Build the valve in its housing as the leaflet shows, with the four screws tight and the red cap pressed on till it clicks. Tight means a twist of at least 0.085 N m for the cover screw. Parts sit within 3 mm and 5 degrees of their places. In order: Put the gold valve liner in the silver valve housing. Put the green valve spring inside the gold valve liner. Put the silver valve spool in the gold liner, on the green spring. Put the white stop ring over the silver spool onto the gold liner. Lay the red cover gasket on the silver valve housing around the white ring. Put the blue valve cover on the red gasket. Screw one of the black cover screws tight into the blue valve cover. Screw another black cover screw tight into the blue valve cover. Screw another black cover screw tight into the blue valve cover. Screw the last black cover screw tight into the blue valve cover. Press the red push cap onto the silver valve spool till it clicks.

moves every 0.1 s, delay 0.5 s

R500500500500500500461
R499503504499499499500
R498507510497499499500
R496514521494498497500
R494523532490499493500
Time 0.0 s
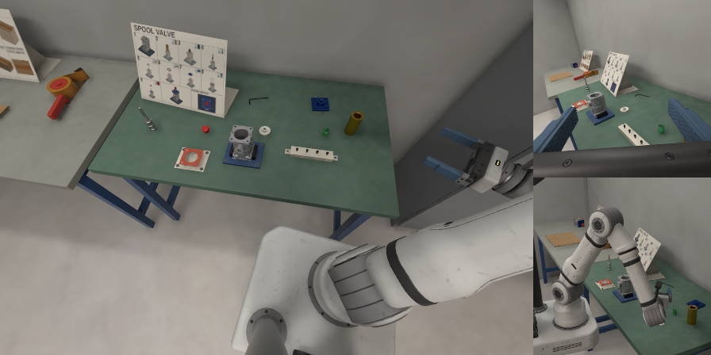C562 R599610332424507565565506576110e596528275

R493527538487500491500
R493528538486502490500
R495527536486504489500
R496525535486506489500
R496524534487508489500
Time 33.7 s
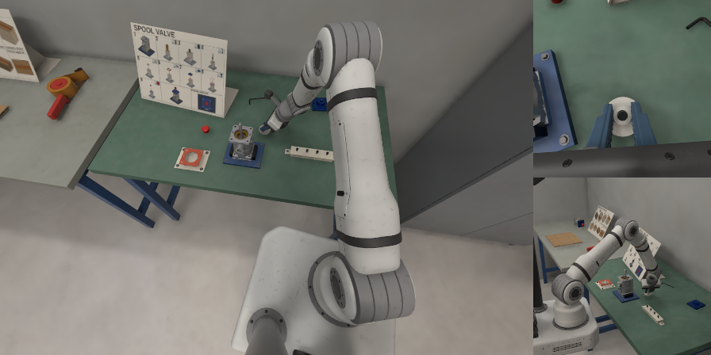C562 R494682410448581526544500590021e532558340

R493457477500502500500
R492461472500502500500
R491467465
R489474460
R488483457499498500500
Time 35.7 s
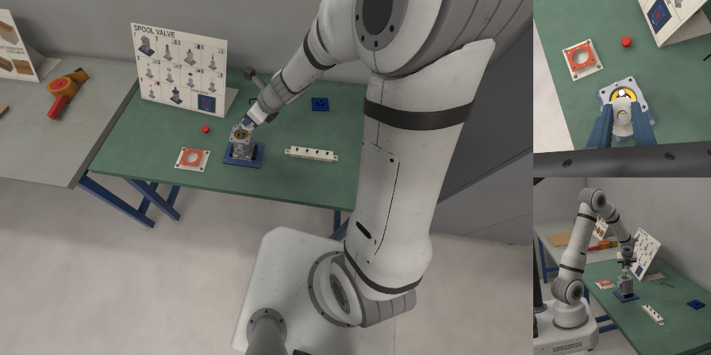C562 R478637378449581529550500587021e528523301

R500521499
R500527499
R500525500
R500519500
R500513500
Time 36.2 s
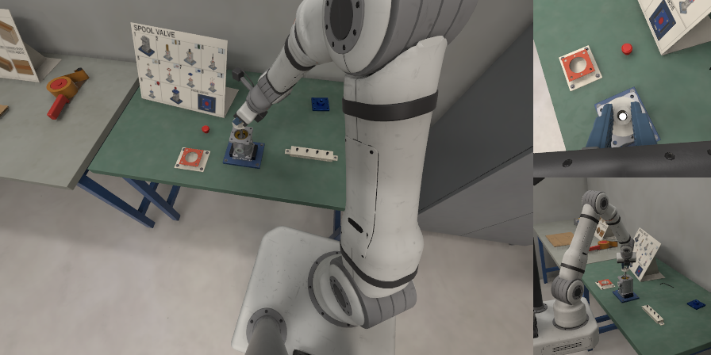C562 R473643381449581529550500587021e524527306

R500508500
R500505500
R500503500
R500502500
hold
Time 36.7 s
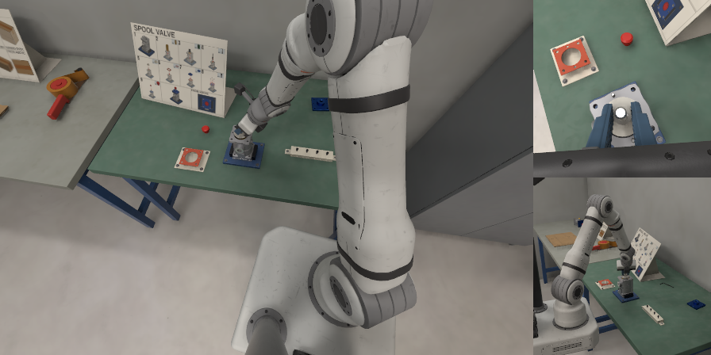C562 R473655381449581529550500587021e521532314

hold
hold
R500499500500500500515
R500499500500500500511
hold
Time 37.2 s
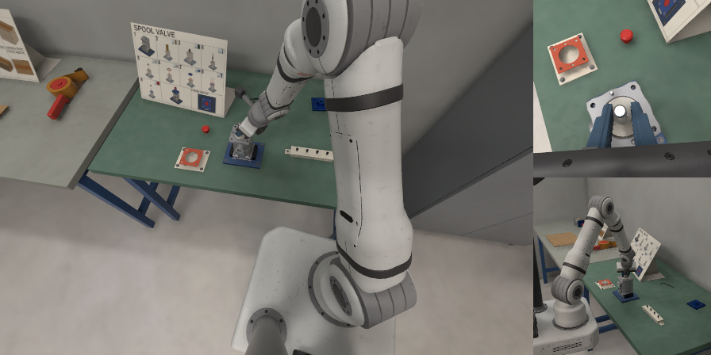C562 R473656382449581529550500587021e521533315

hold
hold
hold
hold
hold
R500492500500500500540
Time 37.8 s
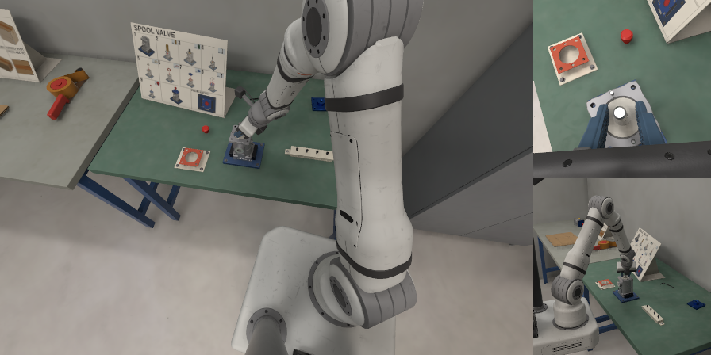C562 R473656382449581529550500587032e521533315

R500481500500500500540
R500466500500500500540
R496459500501501500540
R478474497501506500540
R460496493500512500540
R451512492499517500539
R453518492499522499500
R456522493499526499500
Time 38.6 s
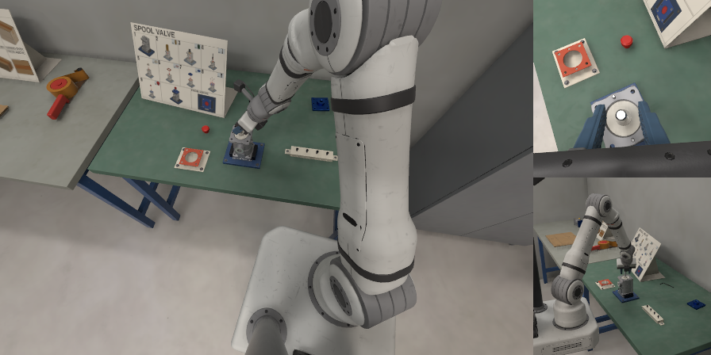C562 R473646382449581529550500587047e523527307

R457524493499529499500
R459526494500531499500
R461528494501532500500
R463531493502531500500
R465535493503530500500
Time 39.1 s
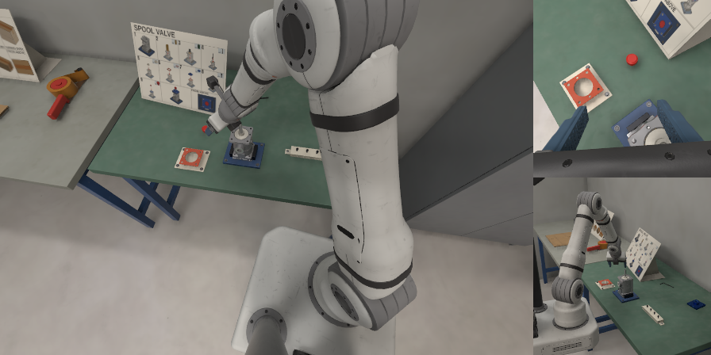C562 R451647378460582542573501568092e506531304

R471538494503527500500
R478540495502523500500
R488533497501516499500
R495522498500509499500
R499510499500504500500
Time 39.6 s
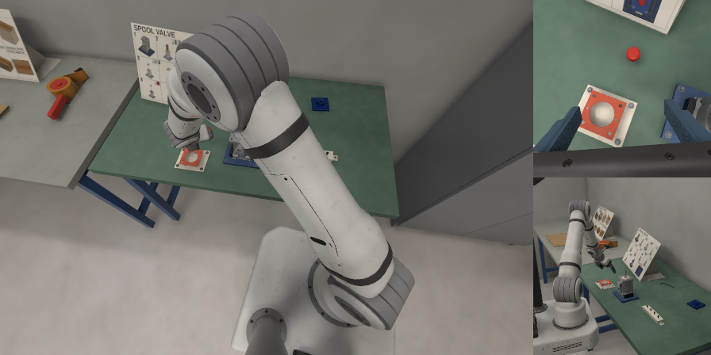C562 R429663374490582557599501516100e480548303

R500503500
hold
hold
R501505502
R502510505
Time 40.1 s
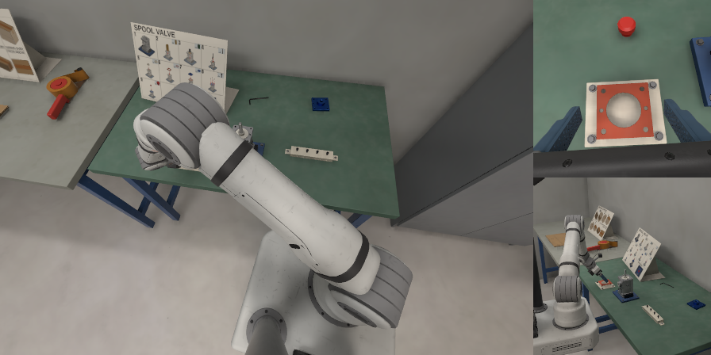C562 R421680372510581558599500484100e468565304

R502512507500501500500
R502510507
R501506504
hold
R500500500
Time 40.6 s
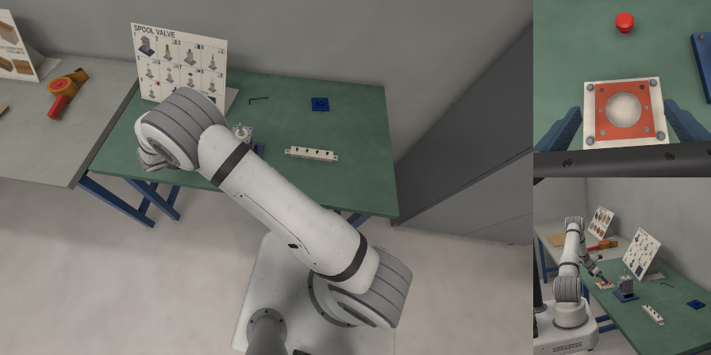C562 R422683373510581558599500483100e468567305

hold
R500500500500500500460
R500500500500500500460
R500500500500500500460
R500500500500500500460
R500500500500500500460
R500500500500500500490
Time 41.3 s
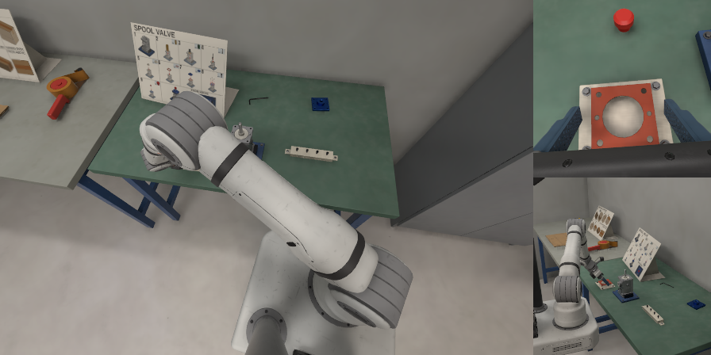C562 R422686375510581558598500483100e467569306

R500498500500500500490
R500491500500500500490
R501482500
R505467499500499500500
R510456498500498500500
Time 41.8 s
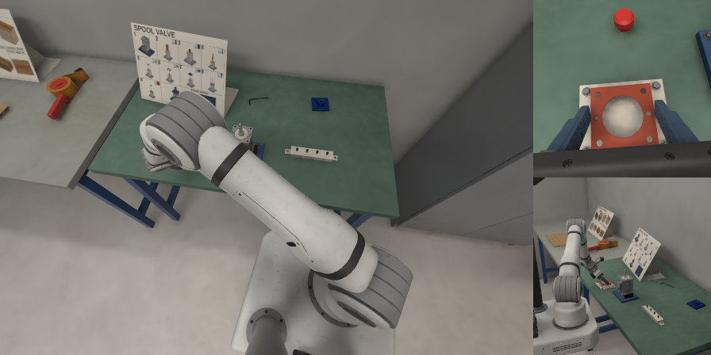C562 R422686375510581558598500483077e467569306

R517452496500498500500
R524454495500498500500
R530457494
R536460493499499499500
R540465493
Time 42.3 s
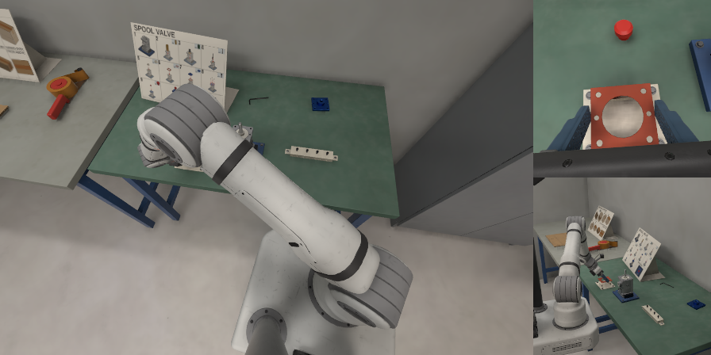C562 R423675375509581558599500484077e472559304

R542468492500500500500
R545472491
R547476491
R548482491500502499500
R546488491500504499500
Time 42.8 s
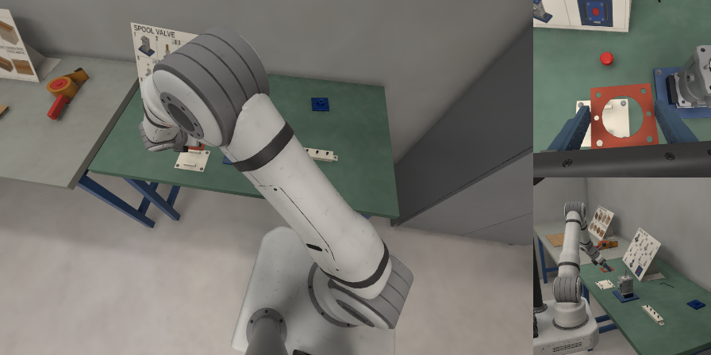C562 R439652372507581558599500487077e489537297

R533498493
R520507496
R508507499
R502502500500501500500
hold
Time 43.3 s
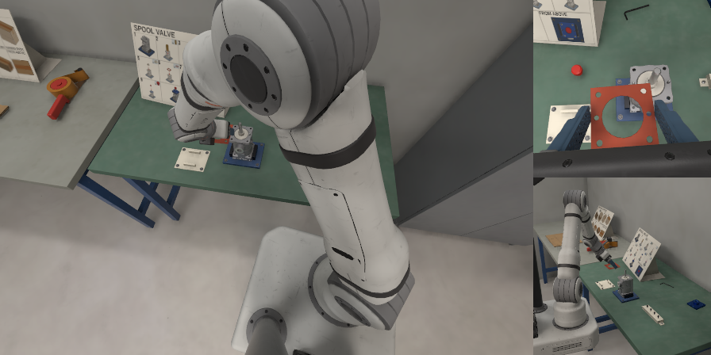C562 R461640367508581559599500486077e504525290

hold
R501500507
R503500515
R504500523
R503501527
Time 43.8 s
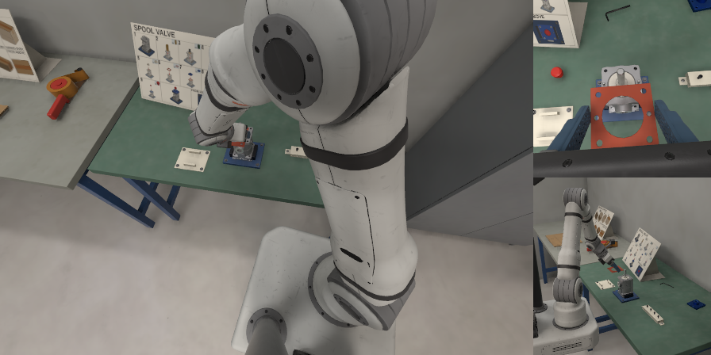C562 R471640365510581558599500483077e508523289

R504503528
R504506526
R503515516
R501524506
R500528500
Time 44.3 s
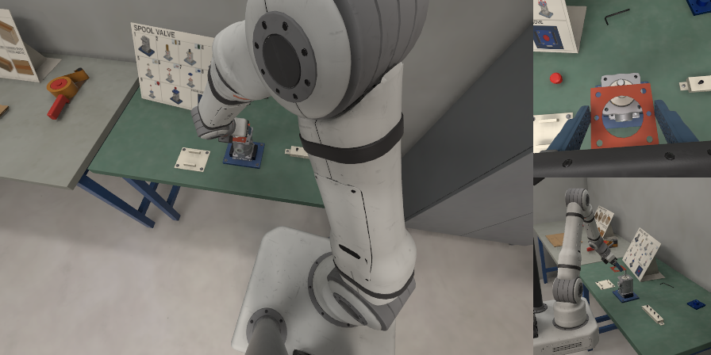C562 R473641373510581558599500483077e508525294

R500527499
R500519499
R500511500
R500505500
R500503500
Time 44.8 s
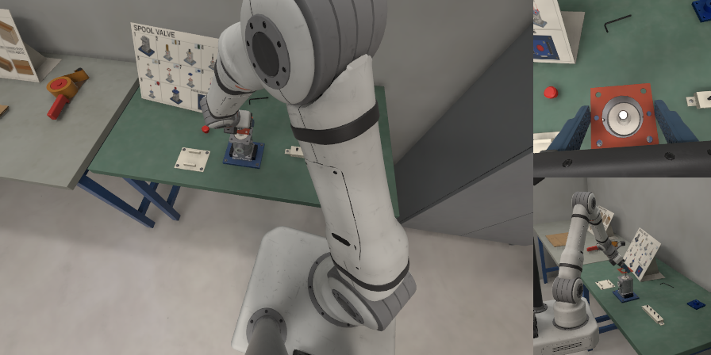C562 R474649382510581558599500483077e505531302

hold
hold
R500500499
hold
R500500500500500500514
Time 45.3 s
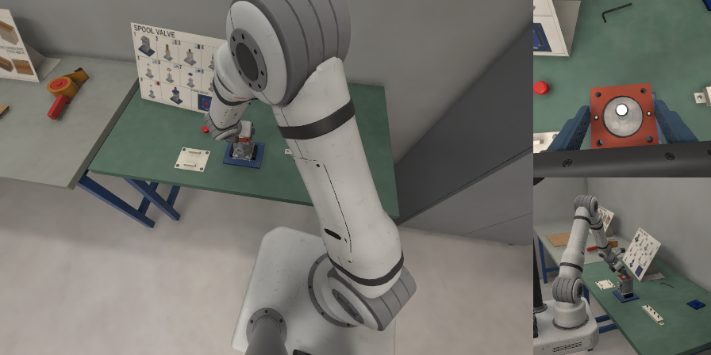C562 R474656382510580559599500483077e502534305

R500500500500500500512
hold
hold
hold
hold
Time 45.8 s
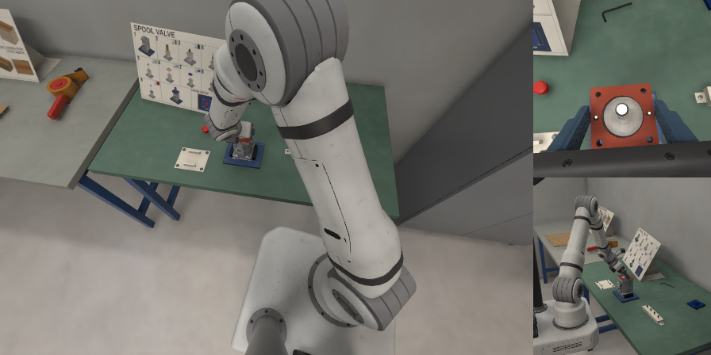C562 R474657382510580559599500483077e502534306

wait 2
R500491500
R500480500
R500465500
R504457503501501501500
R519470514501503501500
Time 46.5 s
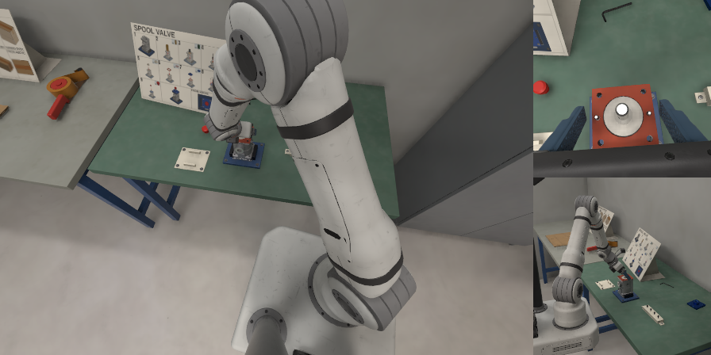C562 R474657382510580559599500483089e502534306

R535492526500506500500
R542508533499507499500
R543514533499507499500
R543516531499506499500
R542518531499505499500
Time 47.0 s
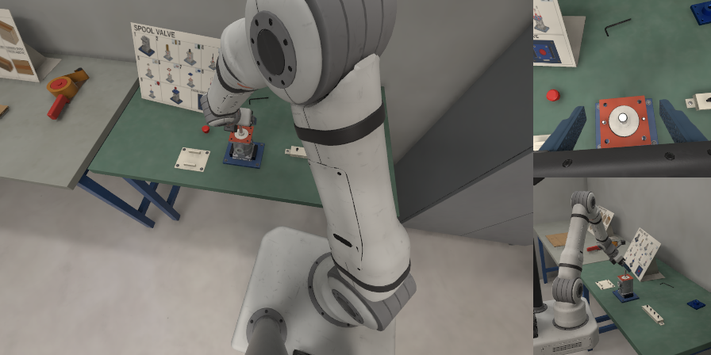C562 R477641385510580559598501481089e510527299

R541520531498504499500
R541520531499504500500
R541520530500503500500
R540521530500503500500
R540521531500503499500
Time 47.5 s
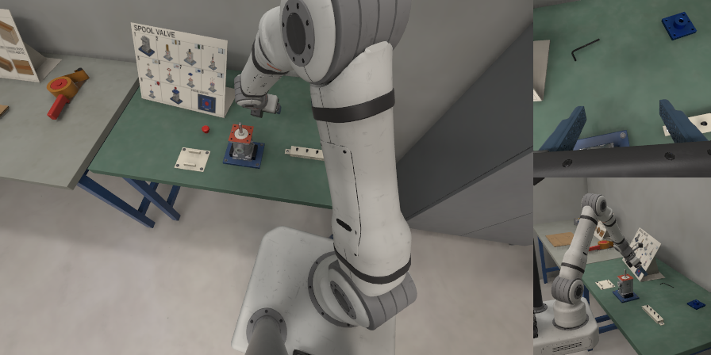C562 R501648402518581556595499470089e516532312

R540521531
R540521531500502500500
R540521531501502500500
R539522531502502500500
R539522530503502500500
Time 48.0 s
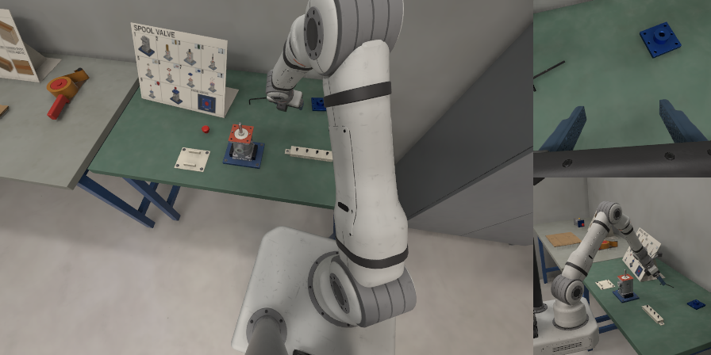C562 R523659419522582553593498464089e525543327

R539522530503502500500
R537521529503503500500
R528516523
R518509515502501499500
R508503507502501499500
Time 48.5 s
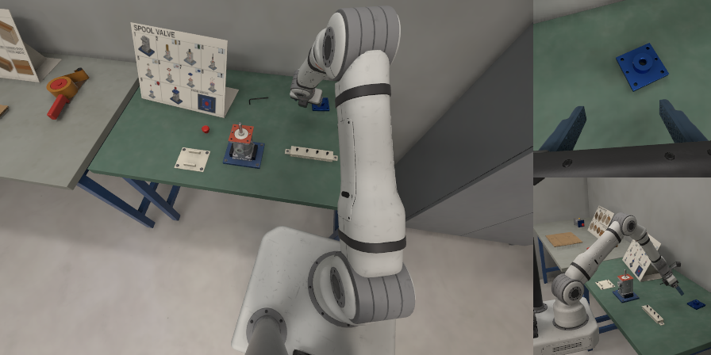C562 R545671435524581554592499460089e536557340

hold
hold
hold
hold
R502506506500501500469
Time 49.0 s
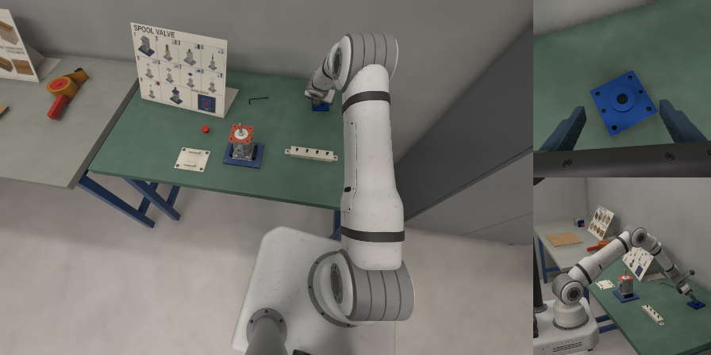C562 R558679446527579556590500457089e543569346

R504512511500502500500
R506516512
R505514510
R503508506
hold
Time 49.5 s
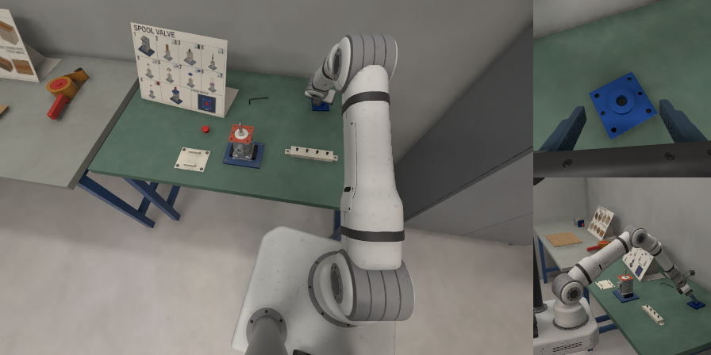C562 R559680447527579556590500457089e543570347

hold
hold
hold
R500500500500500500460
R500499500500500500460
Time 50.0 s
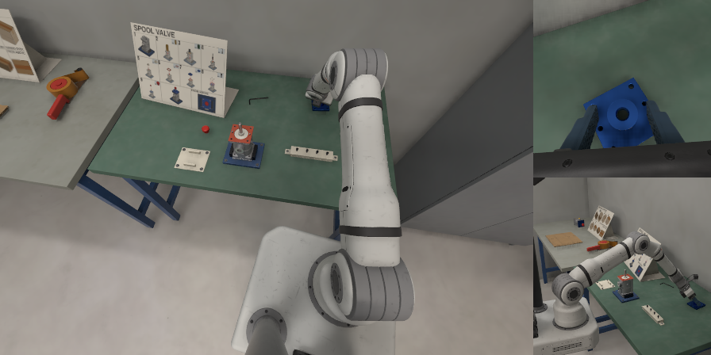C562 R561686451528579555590500455058e544577350

R500499500500500500460
hold
R500500500500500500460
R500500500500500500460
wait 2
R500499500
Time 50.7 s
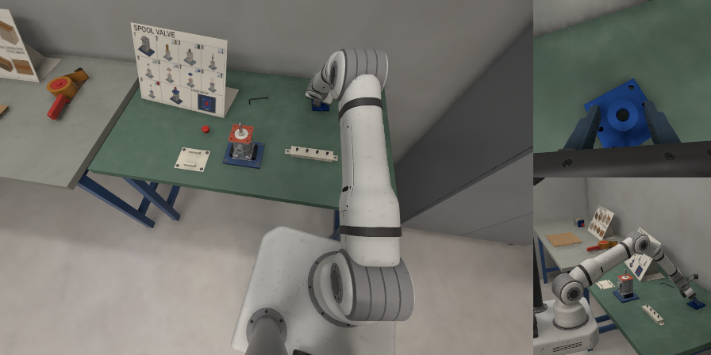C562 R561685451528579555590500456044e544577350

R500492499
R499481499
R495465495500502500500
R489455489500503500500
R481453483500504500500
R475457477500504500500
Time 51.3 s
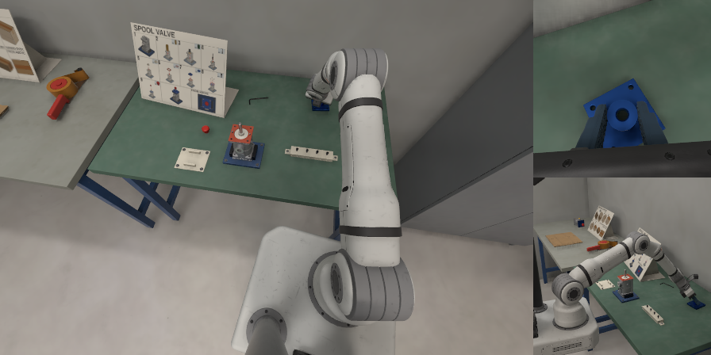C562 R561685451528579555590500456035e544577350

R470463473500504500500
R467468470500504500500
R465472468500504500500
R464475467500504500500
R463477466500504499500
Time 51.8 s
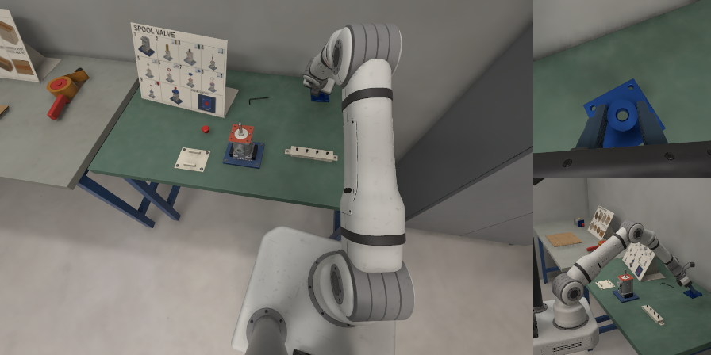C562 R553663444530579554587500451035e538559341

R462479466500504499500
R461481465500505500500
R461483465500504500500
R460485465500504500500
R460486465
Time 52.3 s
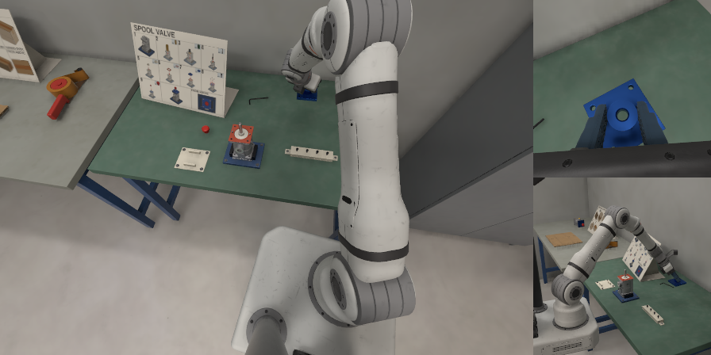C562 R534649427534578552583500445035e528543327

R460488464499503500500
R460489464
R459490464500502500500
R459491464
R459492464
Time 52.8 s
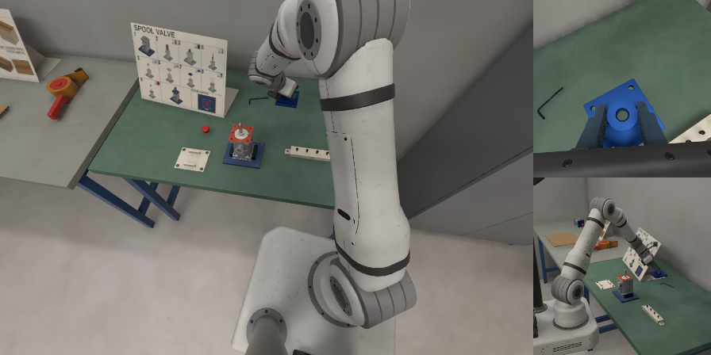C562 R513640408538578550579500439035e518534314

R458493464500499500500
R458495464500498500500
R458497464500497500500
R459500466500496500500
R461503468500496500500
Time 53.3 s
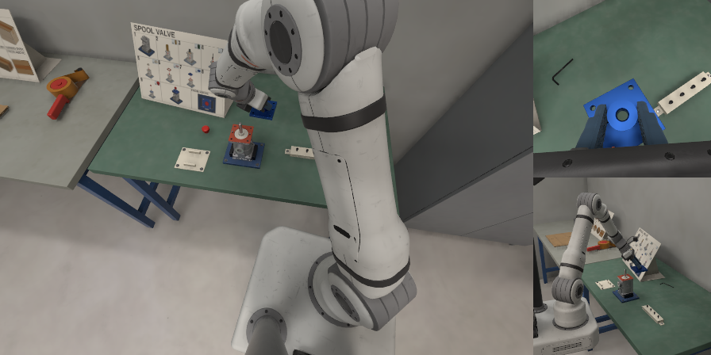C562 R491635389539579548578500437035e509529303

R472506476500497500500
R483508485
R493506494
hold
R500499500500499500500
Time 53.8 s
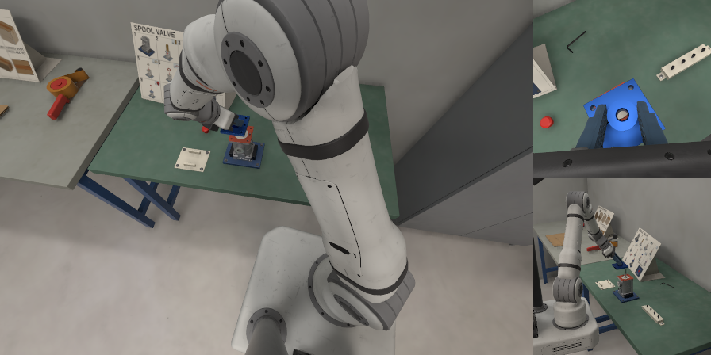C562 R471634372536578550581500441035e502528295

R500499500
R500499501
R503500505
R508500511
R513500517
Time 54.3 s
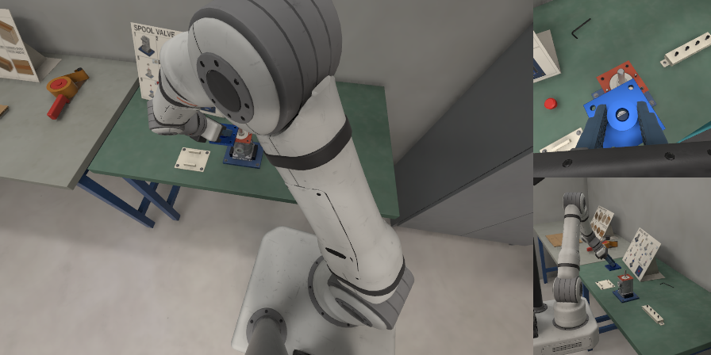C562 R464637366535579551582500443035e497529292

R515499521
R516499523
R516501522
R513505517500500500500
R509508512
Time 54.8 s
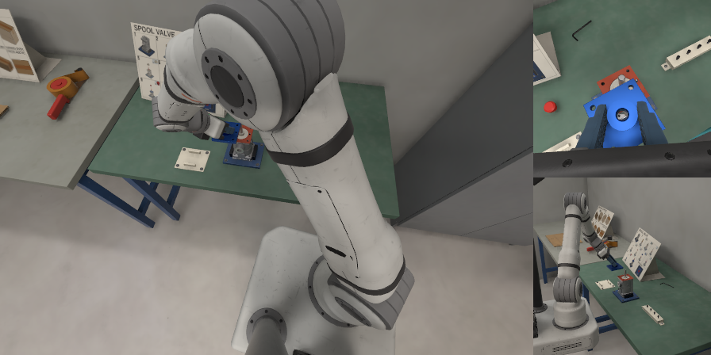C562 R467637370535579551583500444035e499530294

R504509506
R501510501
R500515499
R500521500
R499521500
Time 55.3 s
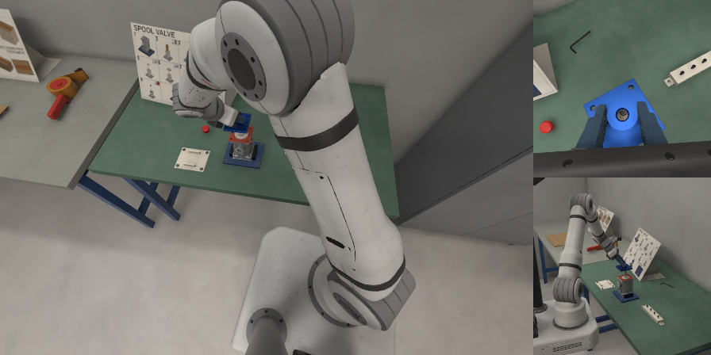C562 R474639381535579551582500443035e501531300

R500516500
R500508499
hold
hold
hold
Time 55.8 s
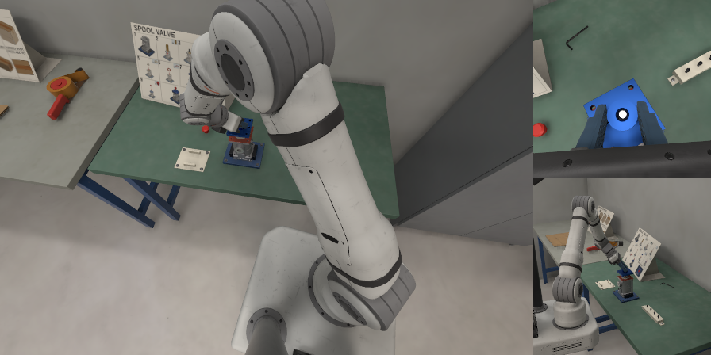C562 R475648381535579551582500443035e498536304

hold
R500500500
R500501500
R500503499
R500504499
R500505500
R500499500
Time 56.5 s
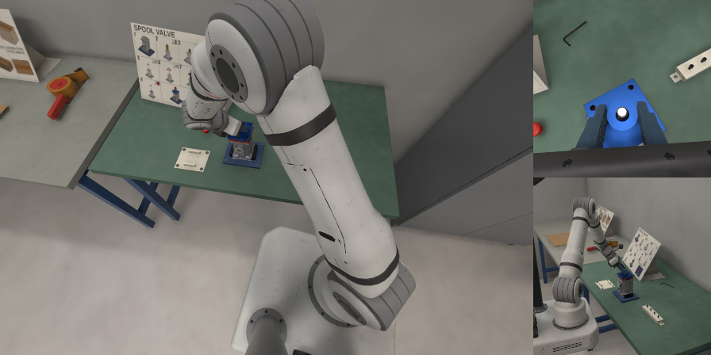C562 R475650381535579551582500443035e497537305

hold
hold
hold
hold
hold
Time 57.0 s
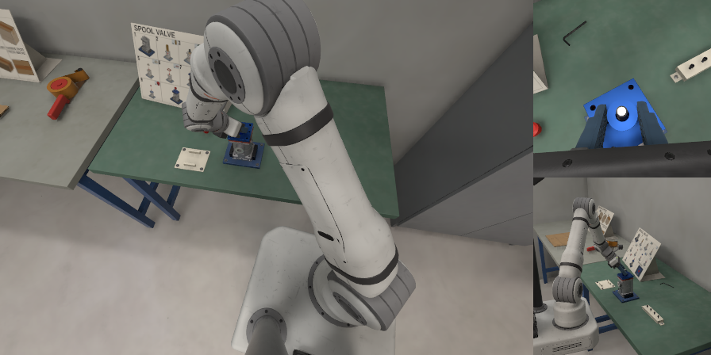C562 R475651381535578551582500443035e496537305

hold
hold
R500498500
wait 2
R500501499
R500503499
R500505500
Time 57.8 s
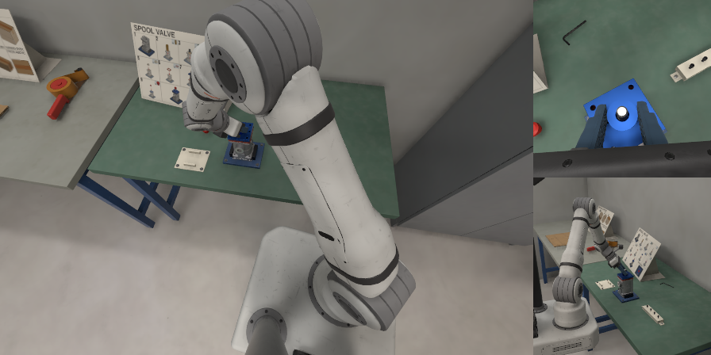C562 R475651381535579551582500443035e497537305

R500505500
R500504500
R500503499
R500499500
hold
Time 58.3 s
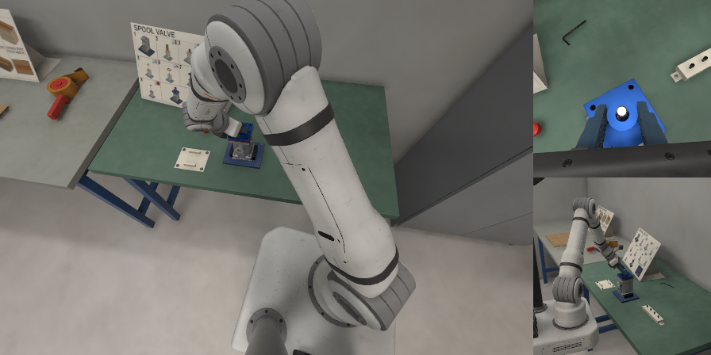C562 R475652381535579551582500443035e496538306

hold
hold
hold
hold
R500500499500500500514
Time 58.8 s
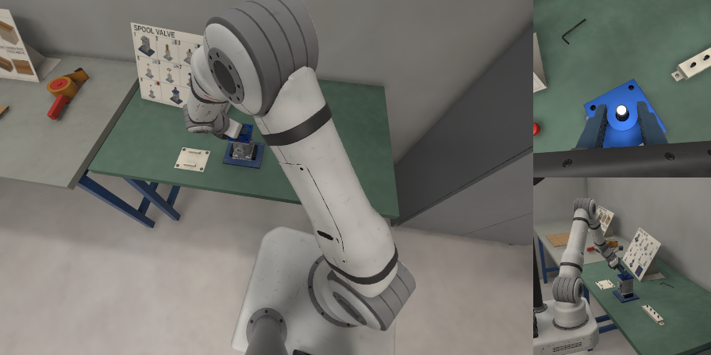C562 R475653381535579551582500443035e496538306

R500500499500500500509
hold
hold
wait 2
R500492500
R500482500500499500500
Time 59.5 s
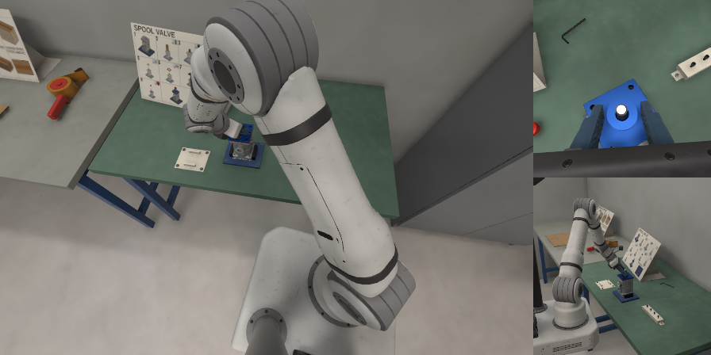C562 R475653381535579551582500443045e496538306

R500468500501496500500
R502460501501490498500
R511464503500479493500
R521476505499470488500
R526492504498467485500
R526504503496466484500
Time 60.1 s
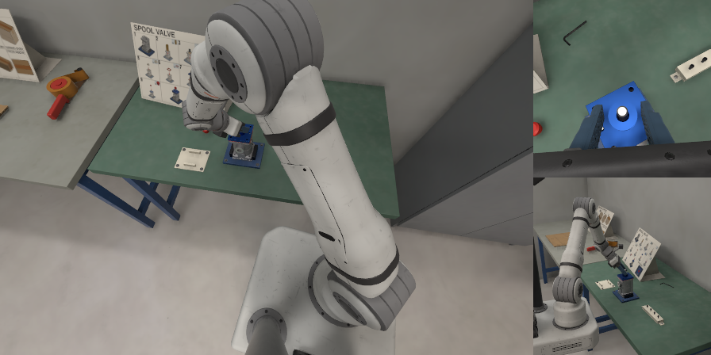C562 R475648381534578552583500445044e499534303

R523511502494467484500
R522513502494467484500
R520514501494467484500
R518514500493467484500
R517515500493467484500
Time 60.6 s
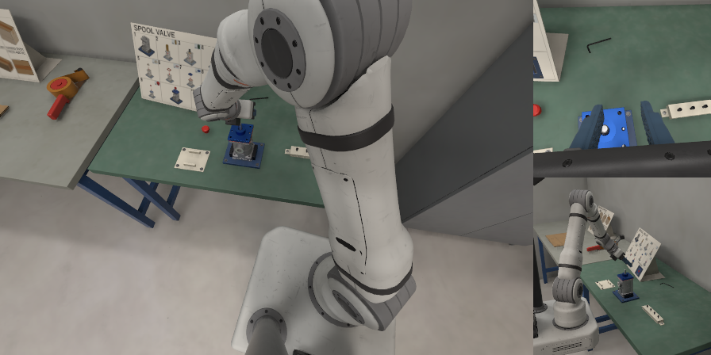C562 R482635383523574563597485482044e509525296

R517515500493466485500
R517516500493466486500
R517516499493466486500
R516516499493466486500
R515516499494467487500
